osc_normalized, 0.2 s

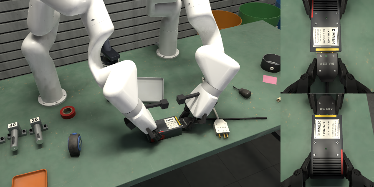R 502 -84 36, 13 47 -87, 96 -27 0, 66. L 539 55 36, -14 -48 -87, -96 28 0, 49. Camera 1045 -472 774, -65 40 -64, 55 84 -3

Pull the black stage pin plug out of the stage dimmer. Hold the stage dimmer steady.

[0.004, -0.003, 0.000, -0.013, -0.004, -0.002, -0.12, 0.006, 0.001, 0.000, 0.013, -0.008, -0.002, 0.24]
